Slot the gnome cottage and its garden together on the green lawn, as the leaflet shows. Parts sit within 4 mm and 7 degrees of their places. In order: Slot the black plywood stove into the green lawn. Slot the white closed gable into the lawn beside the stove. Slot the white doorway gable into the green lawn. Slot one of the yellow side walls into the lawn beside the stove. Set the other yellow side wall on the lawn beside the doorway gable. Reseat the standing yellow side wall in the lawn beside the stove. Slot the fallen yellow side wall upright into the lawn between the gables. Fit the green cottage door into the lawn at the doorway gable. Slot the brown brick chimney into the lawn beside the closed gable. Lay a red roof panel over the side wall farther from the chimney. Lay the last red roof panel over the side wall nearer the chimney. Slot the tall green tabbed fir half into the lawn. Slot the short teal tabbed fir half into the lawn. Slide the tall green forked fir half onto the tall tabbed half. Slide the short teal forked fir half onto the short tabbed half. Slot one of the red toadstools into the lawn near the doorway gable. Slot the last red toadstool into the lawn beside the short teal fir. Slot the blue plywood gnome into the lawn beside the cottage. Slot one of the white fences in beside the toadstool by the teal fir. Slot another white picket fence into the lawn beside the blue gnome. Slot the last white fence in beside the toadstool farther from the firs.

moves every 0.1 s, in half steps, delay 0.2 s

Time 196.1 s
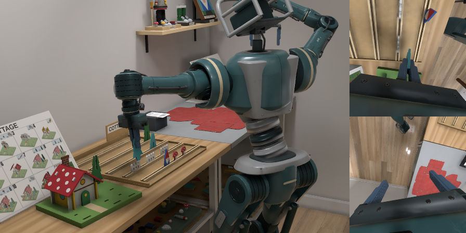C515 R598566799499600500400499507110e659545774 L451645676510599493581487443006e461569610

L441516407496504497500
L440520411498504498500
L441526415498504498500
L450530433e505504495
L468536457
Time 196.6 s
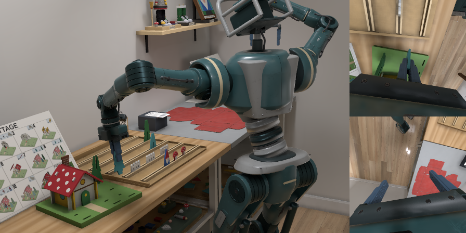C515 R598566799499600501400499507110e660545774 L436650652513599491579485441006e470562604

L485530483
L497516495
L500504500
hold
hold
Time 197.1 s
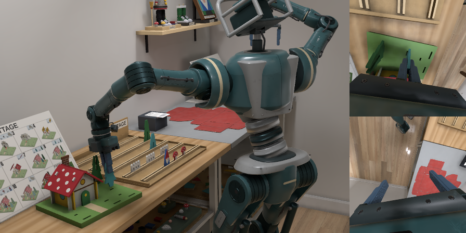C515 R598566799500600500400499507110e660545774 L432656646512599491579484441006e469564604

L500508500
L502516500
L502518500
L500512500
L500508500
hold
